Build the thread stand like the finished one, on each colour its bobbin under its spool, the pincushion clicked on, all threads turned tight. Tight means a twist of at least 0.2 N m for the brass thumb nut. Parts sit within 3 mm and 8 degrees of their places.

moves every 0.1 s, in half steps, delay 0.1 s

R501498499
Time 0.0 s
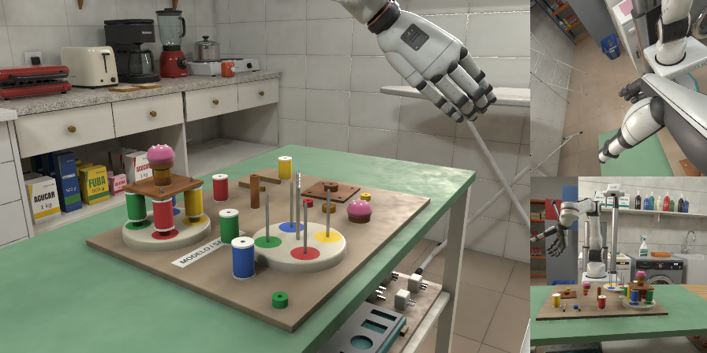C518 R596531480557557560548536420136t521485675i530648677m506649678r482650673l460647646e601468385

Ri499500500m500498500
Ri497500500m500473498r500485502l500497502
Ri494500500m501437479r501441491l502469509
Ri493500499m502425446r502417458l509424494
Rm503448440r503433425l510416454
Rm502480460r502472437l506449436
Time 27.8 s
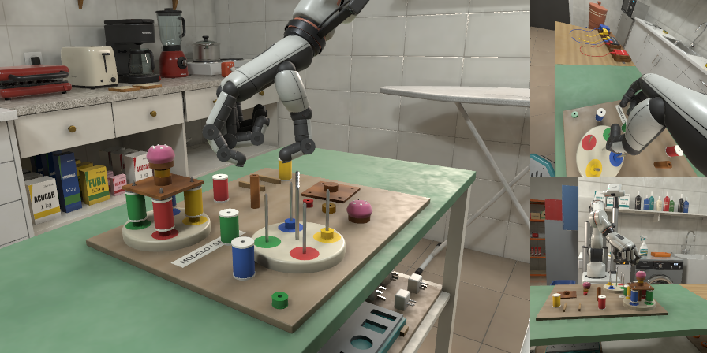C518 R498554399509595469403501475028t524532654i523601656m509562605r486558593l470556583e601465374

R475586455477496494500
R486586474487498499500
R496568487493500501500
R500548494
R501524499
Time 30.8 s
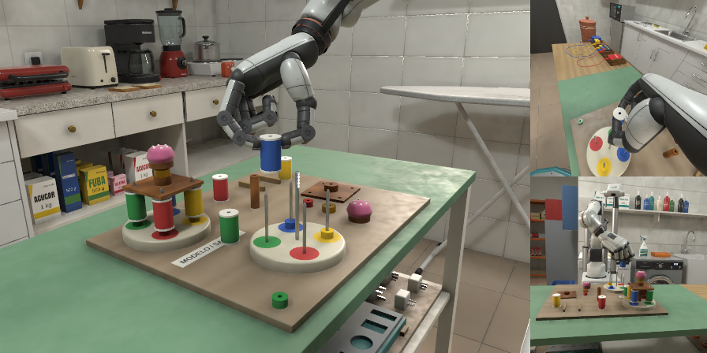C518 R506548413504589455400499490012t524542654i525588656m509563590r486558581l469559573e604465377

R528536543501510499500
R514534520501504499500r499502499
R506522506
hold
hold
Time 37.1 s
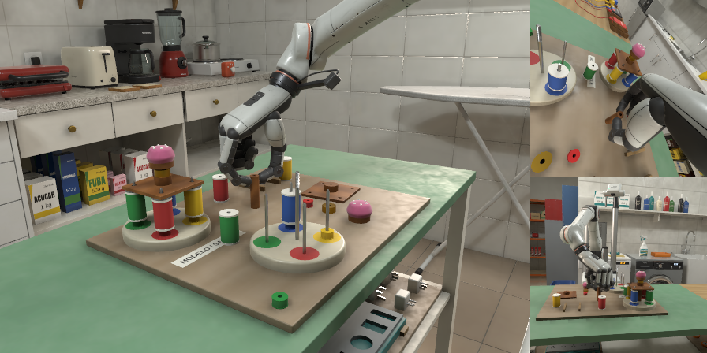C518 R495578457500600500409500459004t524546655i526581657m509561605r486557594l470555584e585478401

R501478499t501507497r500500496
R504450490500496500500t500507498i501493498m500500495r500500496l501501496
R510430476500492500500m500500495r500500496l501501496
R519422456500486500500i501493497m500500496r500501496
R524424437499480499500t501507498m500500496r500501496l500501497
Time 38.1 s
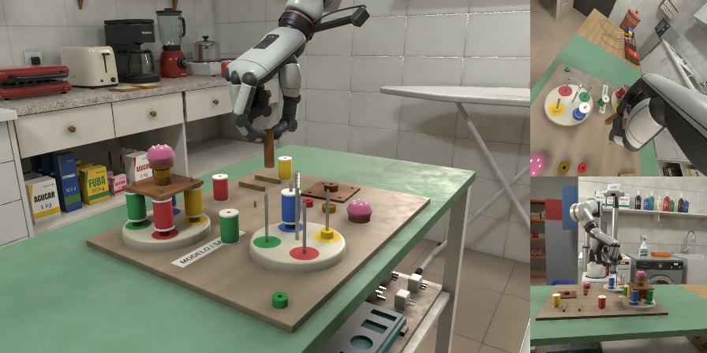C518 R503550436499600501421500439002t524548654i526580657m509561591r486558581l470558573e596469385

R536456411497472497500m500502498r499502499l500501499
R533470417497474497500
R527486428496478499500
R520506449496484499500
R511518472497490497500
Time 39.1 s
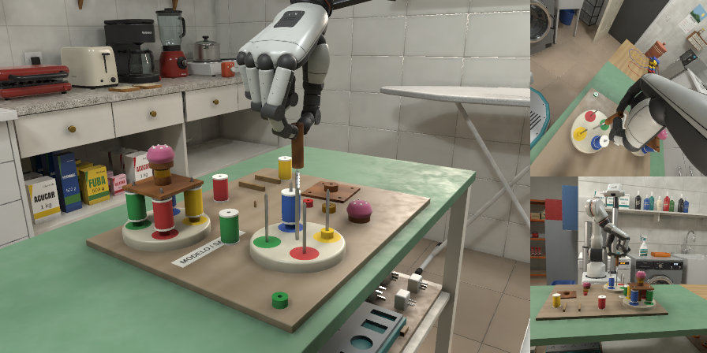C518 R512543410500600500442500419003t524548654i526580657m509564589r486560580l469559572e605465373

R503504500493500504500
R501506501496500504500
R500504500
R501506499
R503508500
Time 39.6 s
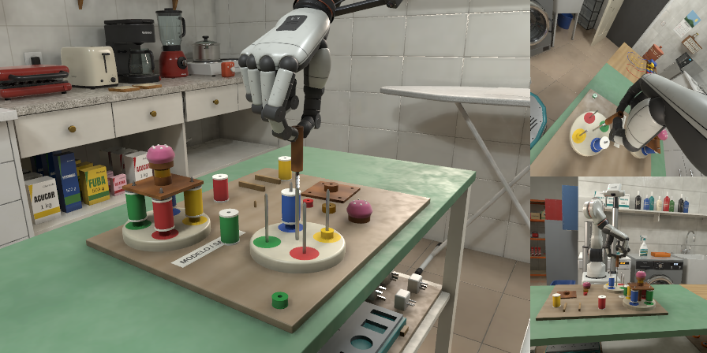C518 R512545410498600496442496419003t524548654i526580657m509564589r486560580l469559572e605465374

R503508500
R503508500
hold
hold
hold
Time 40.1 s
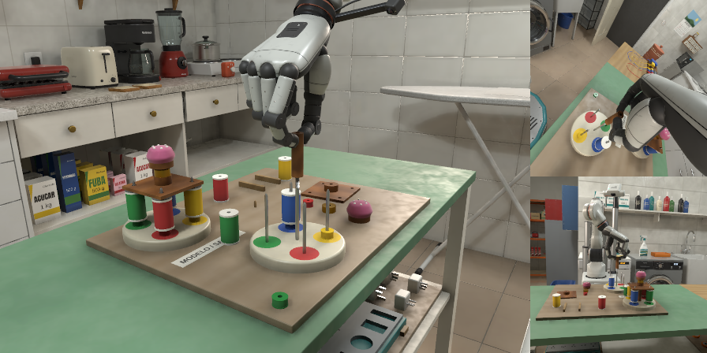C518 R512547410498600496442496419003t524548654i526580657m509564589r486560580l469559572e605465374

R500524500
R500552500
R501568499
R503570500
R503570500
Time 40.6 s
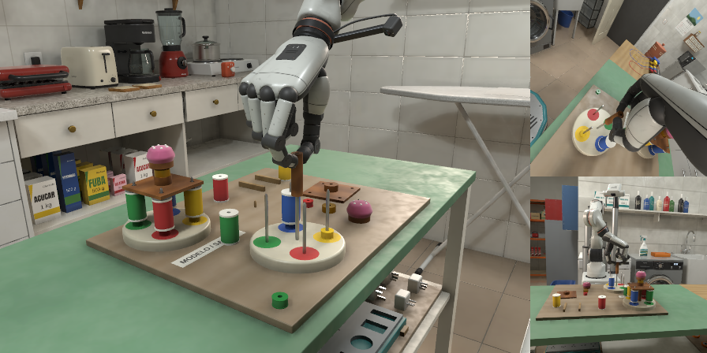C518 R512558410498600496442496419003t524548654i526580657m509564589r486560580l469559572e602465376

R503568500
R501554499
R501536499
R503516500
R503504500
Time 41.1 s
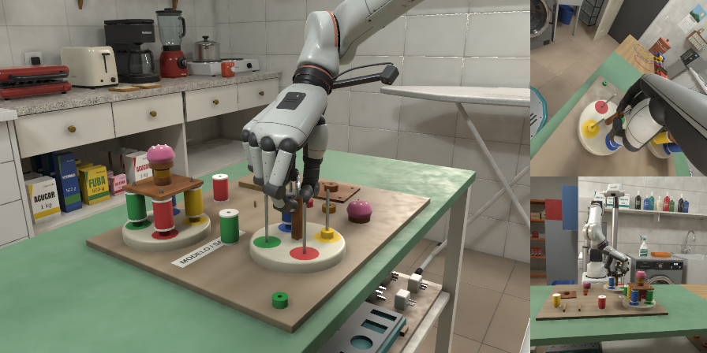C518 R512573410498600496442496419003t524548654i526580657m509564589r486560580l469559572e599467379

hold
hold
R501498499t501504499i501496499
Rt499500500i500499500
Rt500499500i500501500
R501494501t500498499i500502499
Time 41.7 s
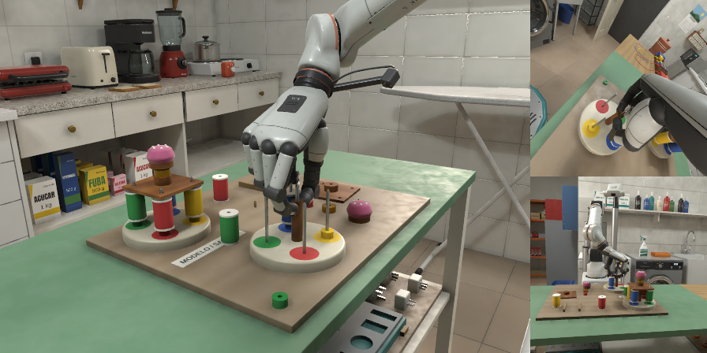C518 R512573409498600496442496419004t524547655i526581657m509564589r486560580l469559572e599467379

R501476499t501498499i500502499
R500454497t500497500i499502500
R500438489500498500500t500493500i499510500m500498506r500499502l501498504
R499432479t499489501i498514500m500497510r500497509l500498505
R493436462500496500500t499493501m500497511r500498508l501497508
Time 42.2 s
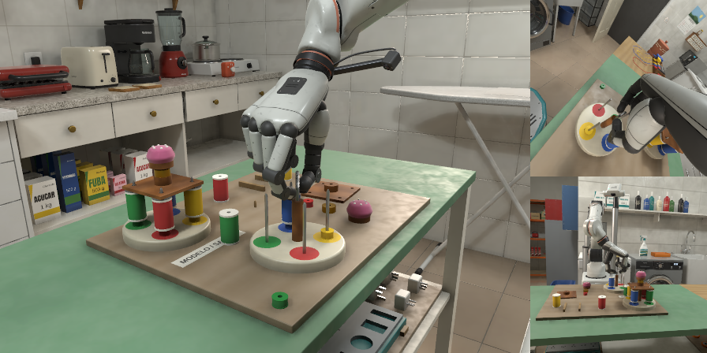C518 R512565409498600496442496419011t524542654i525586657m509563590r486560581l469559573e601466377

R489450443501494499500m499500509r500499504l500499505
R485476419501492496500m499501506r500500503l500500504
R482506405500490497500m500501504r500500503l501500502
R482536408501492499500t500501500r500500503l501500502
R485558414501492499500r500500503l501500502
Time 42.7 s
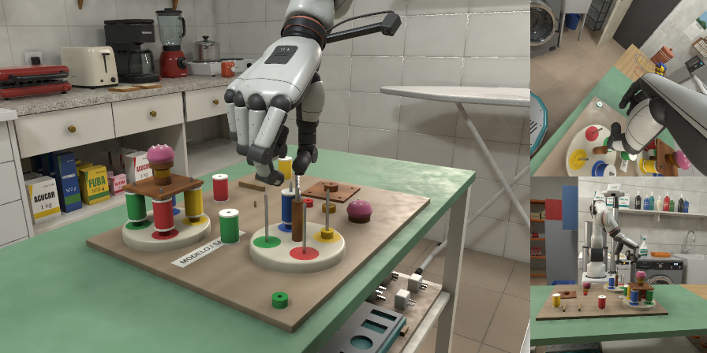C518 R508556388500600498448499415023t523535655i524597656m509562605r486558591l469556582e606464369

R488574428500492500500r500500503l501500502
R490586442500494503500
R495588463l500499501
R497580480
R501564493
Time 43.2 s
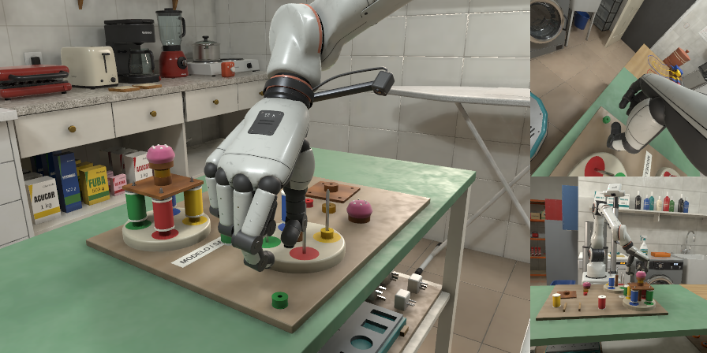C518 R505577373501600500452501412022t523536655i524597656m509562605r486557594l470555584e599465370

R503544500499500501500
R503520503
R503506500l501500500
hold
hold
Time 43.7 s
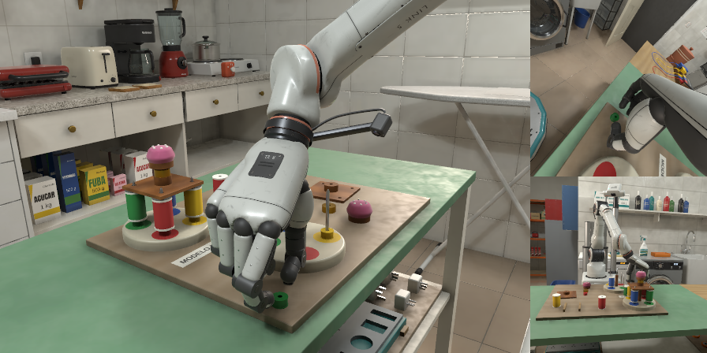C518 R505586372501600499452500412022t523536655i524597656m509562605r486557594l469555585e597466371

R501510501t501503500i501497500
R501518501501500501500t501505500i501495500
R501520501i501495500
R501514501t500503500i500495500
Ri500495500
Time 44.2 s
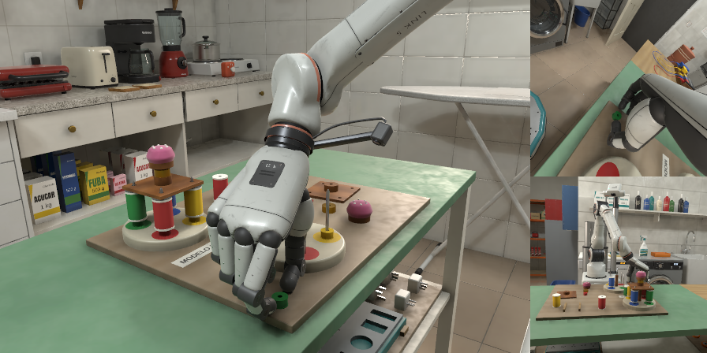C518 R505589372501600500452500412015t524540655i525592656m509562605r486557594l470555585e595466372

R501502501t500502499i500495500
Rt500503499i500495500
Rt500503500i500495500
Rt500503500
Rt500503500i500495500
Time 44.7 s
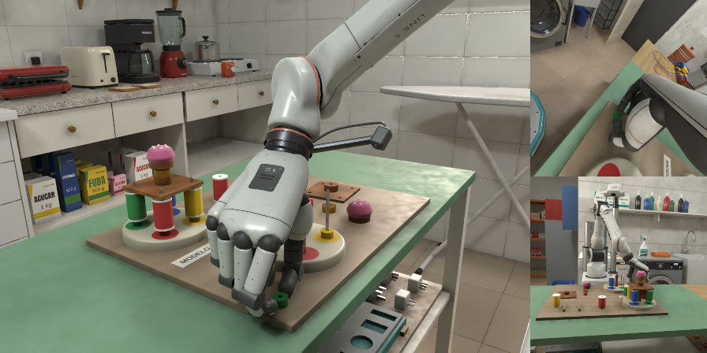C518 R505589372500600500452500412009t524544655i525587656m509562605r486557594l470555585e595466372

Rt500504500
Ri500495500
R504496501t500500499i500499500
R504484504t500501498i500497498m500500497r500500497l500501498
R501460510500496500500t501503498i501496498m500499495r500500496l501500496
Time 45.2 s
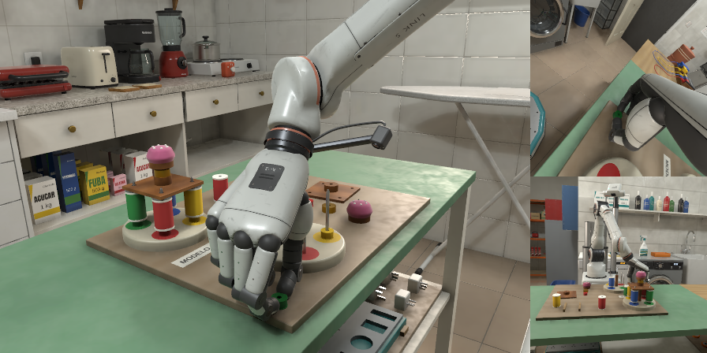C518 R505589372500600500452500412005t524547655i525585657m509562605r486557594l470555585e595466372

R500434517500492500500r500500496l501501496
R497420534500486500500t501504499m500500495r500500496l501501496
R495416552500478500500i500496499m500500495r500500496l501501496
R493422566500472500500t500504499m500500496r500501496
R492430578500468497500m500500496r500501496l500501497
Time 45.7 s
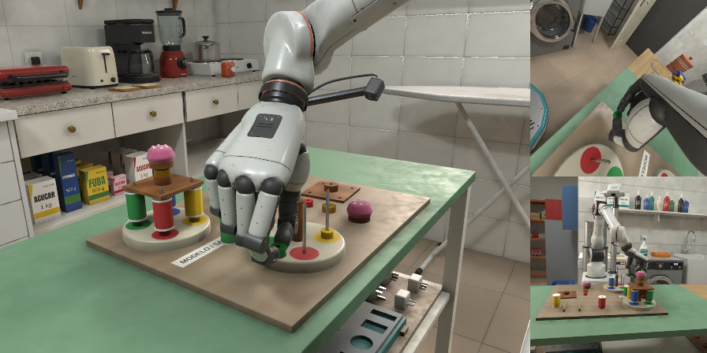C518 R504573379499600500462500407004t525547654i526584656m509561597r486557587l470557578e598466372

R491448585500466497500t500505499i501496498m500500496r500501496l500501497
R490462586500464497500
R492482581501466496500m500501497r499501497l500501497
R493500569501470496500
R495516547500480497500m500502498r500502498
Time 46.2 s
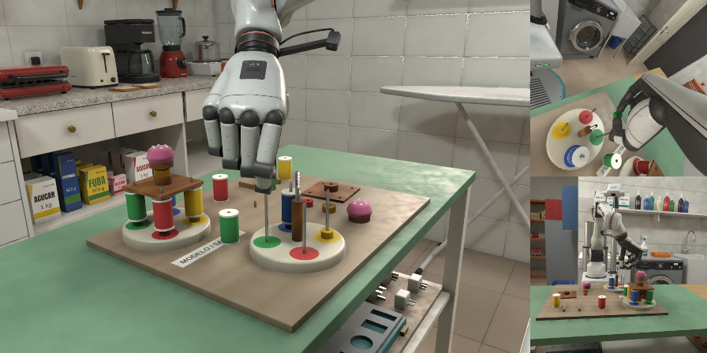C518 R501560401499600499493499400004t524547654i526583657m509561592r486559582l470558574e585471382

R500524525501490499500
R501516510r500502498l500501499
R501504501
hold
hold
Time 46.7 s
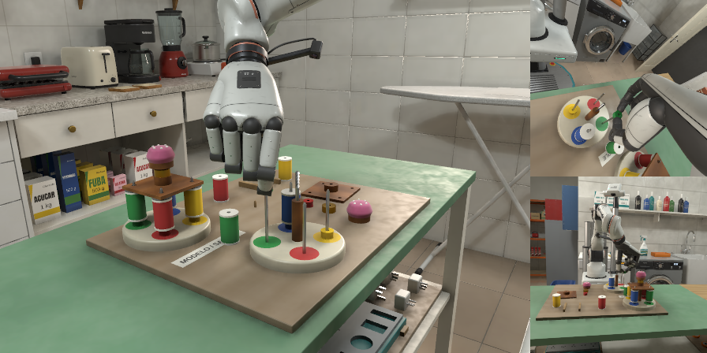C518 R501564408500600499503499400005t524547655i526583657m509563590r486561579l469560572e580475387

R501500501497500500500
R501502501494500500500
R503504500496500499500
R501504499
R501506499
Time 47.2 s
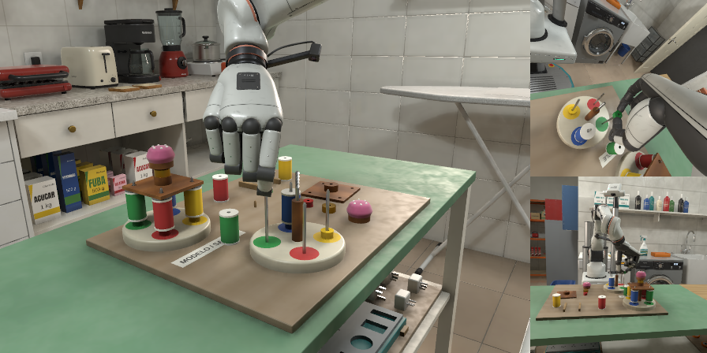C518 R501564408500600497503497400005t524547655i526583657m509563590r486561579l469560572e579476388

R503506500
R503508500
R503508500
hold
hold
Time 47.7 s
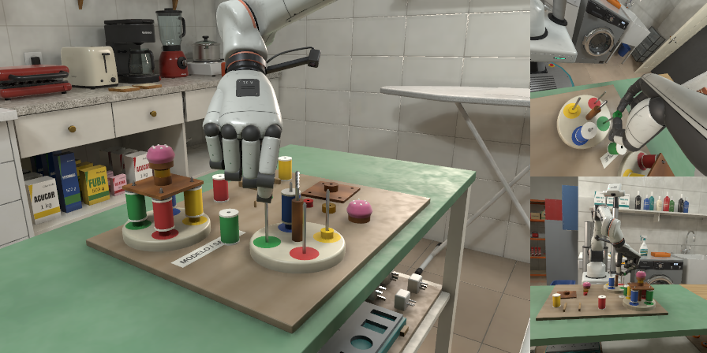C518 R500567408500600497503497400005t524547655i526583657m509563590r486561579l469560572e578476388

hold
hold
R501524501
R503552500
R503568500
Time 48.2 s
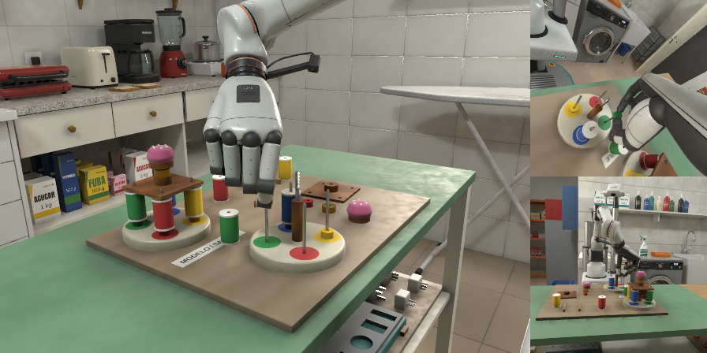C518 R501571408501600497503497400005t524547655i526583657m509563590r486561579l469560572e578477388

R501564499
R501552499499500501500
R503534500
R503516500
hold
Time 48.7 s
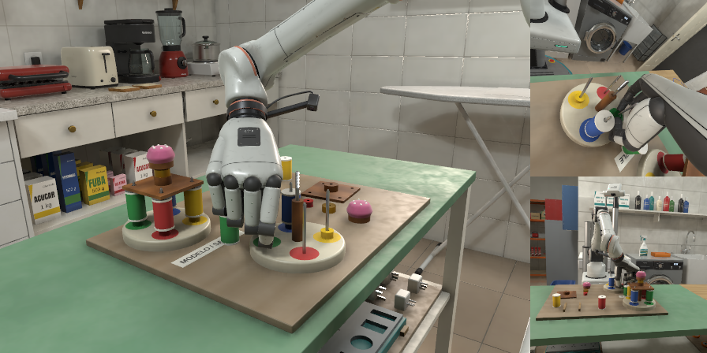C518 R501585407501600496503496400005t524547655i526583657m509563590r486561579l469560572e573480391

hold
R503498500t500503499i500497499
R503496500t500501500i500499500
Rt500499500i500501500
R501494499t500499500
R501474499t500498500i500502500
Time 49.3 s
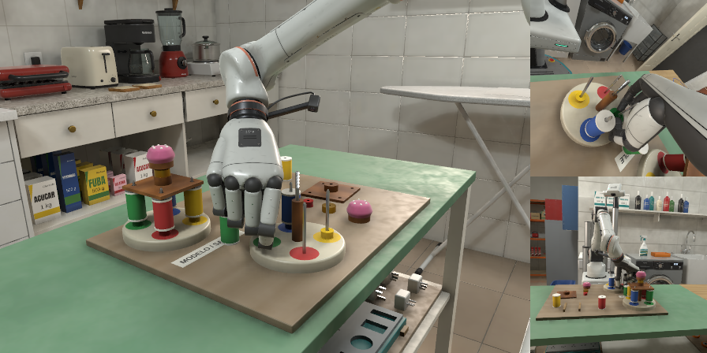C518 R501585407500600496503496400006t524546655i525585657m509563590r486561579l469560572e574480391

R501450501t500498500i500502500
R501434504501500499500t500494500i499507500m500499502r500499502l500499502
R503430509500506497500t499489501i498511499m500499508l501496504
R504424530500522497500t498486505i498515503m500498510r500497509l500498506
R510424555500538497500t498490505i498512505m500499510r500498506l501497505
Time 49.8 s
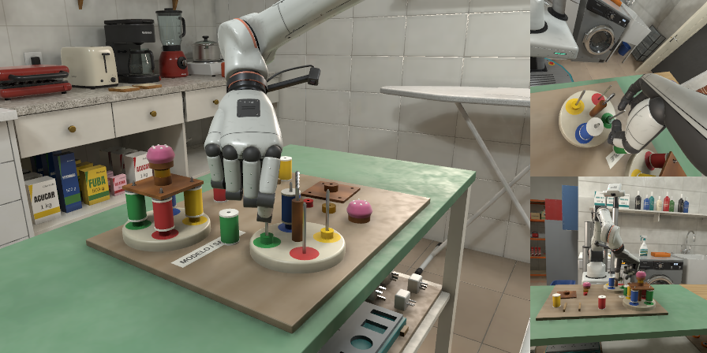C518 R501570409501600496499496400020t524537656i524595656m509562595r486560582l469557575e579476389

R511440571499550499500m500500507l501499507
R512458581500558497500t498498501m499501505r500498505l501499506
R512474586501560499500l500501504
R512484584501560499500t500500501m500500501r500500503l501500502
R512492584501560499500t501500500r500501502l501500501
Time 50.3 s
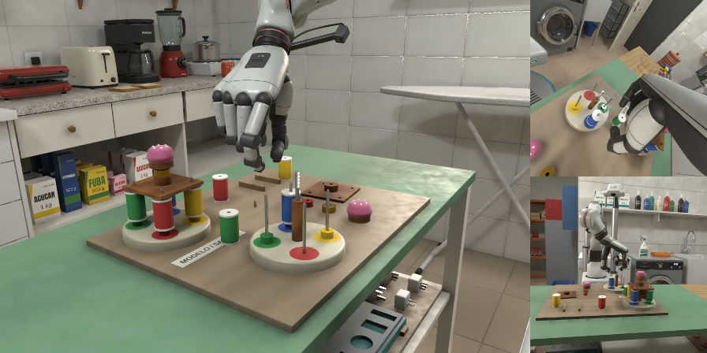C518 R503557427502600496455497411033t521529660i522604661m508562605r486556591l469556583e586474393

R511496585501562499500r500501502
R511500585501560499500
R514504585503560500500
R514508585503560500500
R512510584503560500500
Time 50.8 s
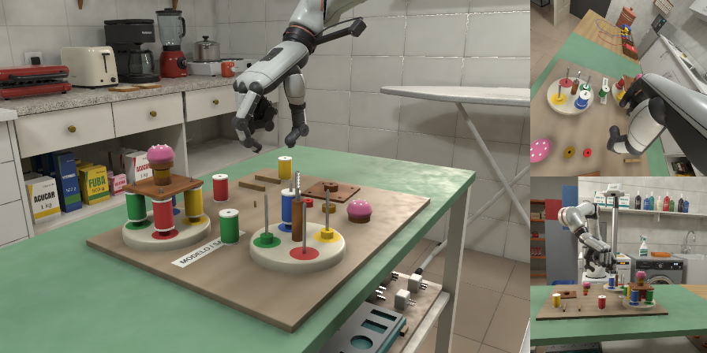C518 R506557450502600494414499449033t522529660i522604661m509562605r486557593l470556584e592473395

R511514582503560500500
R511516582501560501500
R511520582500560500500
R512522584501560499500
R512524581503558500500
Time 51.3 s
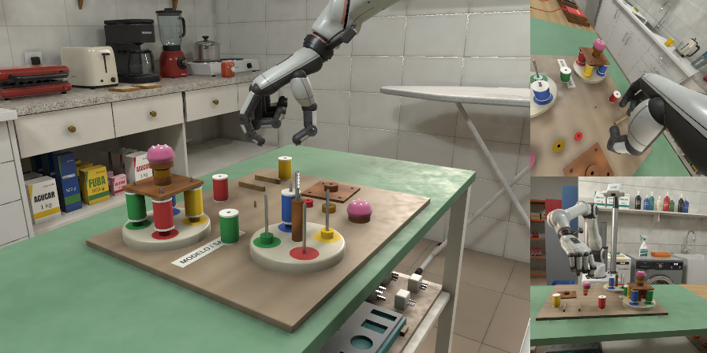C518 R508561473500600491400500503033t522529660i522604661m509562605r486557593l470556584e595473398

R512524575503556500500
R511528571503554500500
R508530565503548500500
R508532557503542500500
R507532547503534500500
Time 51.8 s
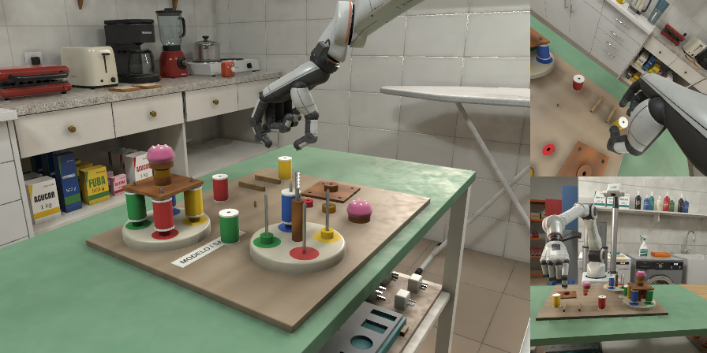C518 R511568494497599490415502552033t522529660i522604661m509562605r486557593l470556584e595475401

R504532533503524500500
R503528520503516500500
R501516507
R500506500
hold
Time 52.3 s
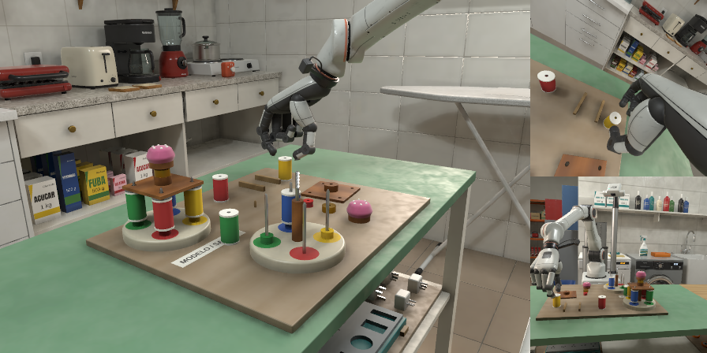C518 R512576502494599491427502568033t522529660i522604661m509562605r486557593l470556584e593477404

hold
hold
hold
R501504496503500500500t501505495i501495495
R501512496
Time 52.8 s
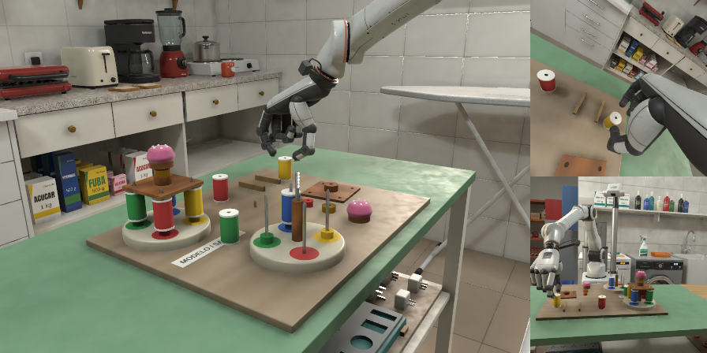C518 R512576502495600493427501568030t522530659i523603660m509562605r486557593l470556584e593477404

R501518496503502500500i501496497
R501522499i501497499
R501520499i501495500
R501514499t501502500i501495500
Rt501503500i500495500
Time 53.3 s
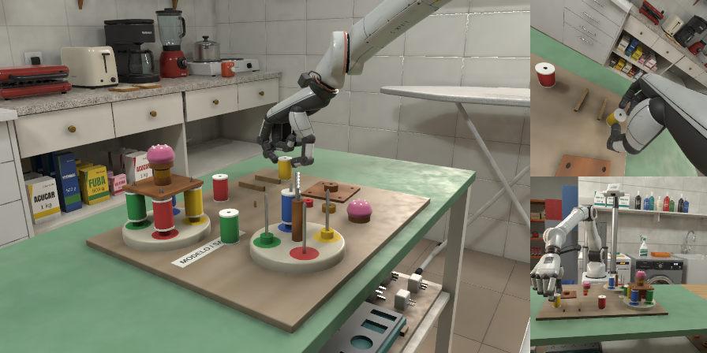C518 R512581502495600494428501569023t523534655i524596657m509562605r486557593l470556584e592477404

Rt501506500i500495500
Ri500495500
R501498499t501504500i501495500
Rt501503500i501495500
Rt500499499i500498499
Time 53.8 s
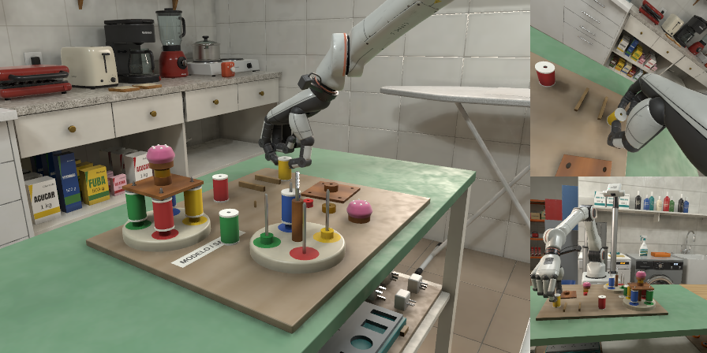C518 R512582502495600494428500569013t524540655i525589657m509562605r486557593l470556584e592477404

Rt500502498i500497498m500500498r500500498l500500498
R501498499t500506497i501494497m500500495r500500496l501500496
R501492499i501494497r500500496
R501482496t501508498i501492497m500500495r500500496l501501496
R503462486500504500500m500500496r499500496l501501496
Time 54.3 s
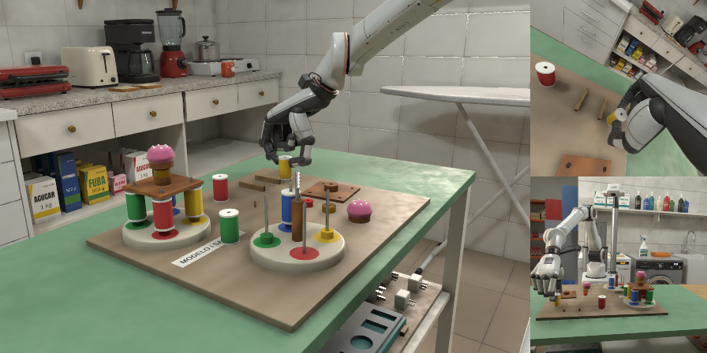C518 R512581502495600494428500569012t524540654i525587656m509562600r486557589l470556581e592477404

R504446473500508500500m500500496r499501496
R509438452500512500500t501508498m500500496r500501496l500501497
R512444438500516500500m500500496r500501496l500501497
R512452432500520500500m500500496r500501496l500501497
R512460432499520499500m500501496l500501497
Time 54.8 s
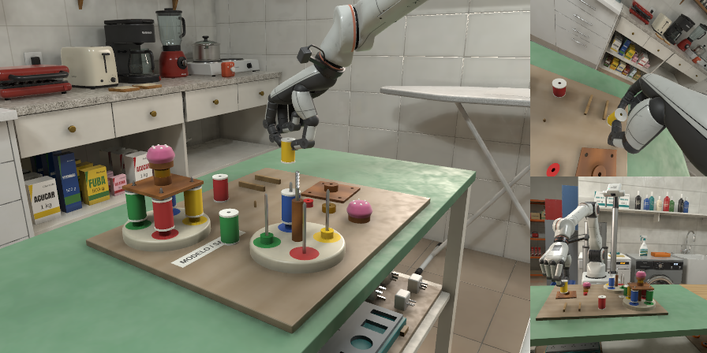C518 R514567491493600495436499577012t524541655i525587656m509562593r486558583l470558575e597470393

R510470434499518499500r499502498
R510474436499518499500m500502498l500501499
R510476436500518497500
R510478436500516497500r500502499
R510478434499518499500
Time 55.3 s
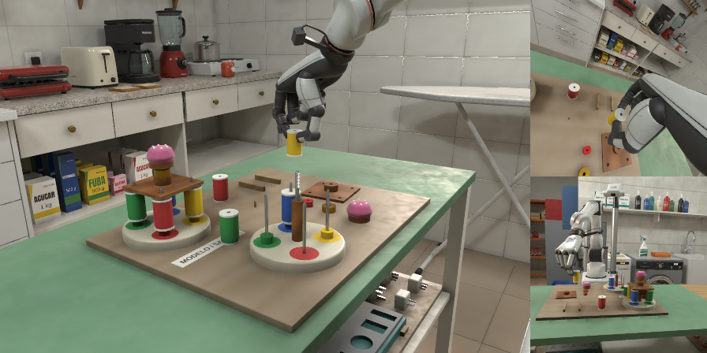C518 R517559472492600497452499588013t524541655i525587656m509564589r486560580l469559573e608464373

R512480432497518497500
R512482429497518497500
R513482425499520499500
R513482417499524499500
R513484411499526499500
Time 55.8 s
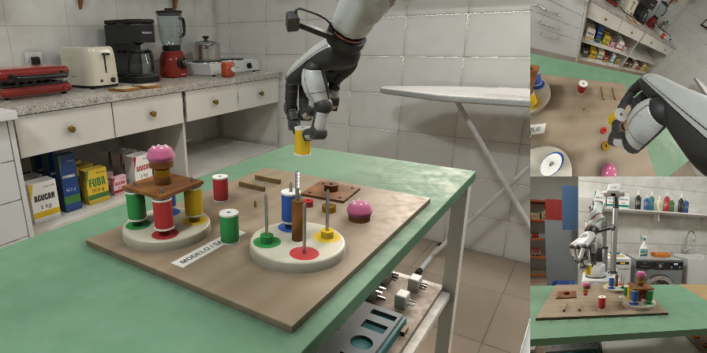C518 R520554452492600499470499595013t524541655i525587656m509564589r486561580l469559573e619463361

R515486404497528497500
R516488400497528497500
R518492395496530499500
R518498395496530499500
R515506407497526497500
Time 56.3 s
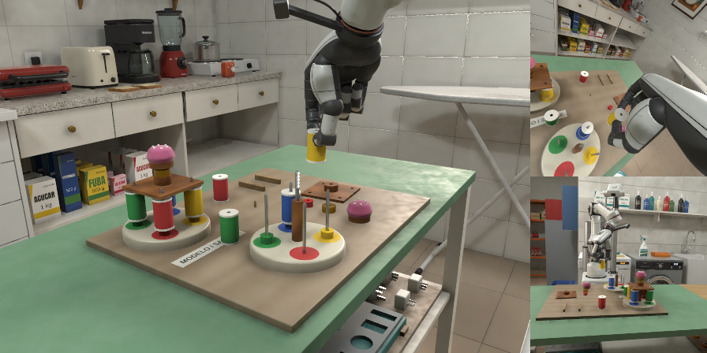C518 R524551428491600502495498600013t524541655i525587656m509564589r486561580l469559573e629464358

R512514421496520496500
R509522446494514497500
R504524470496508499500
R501516487
R501506496497500497500
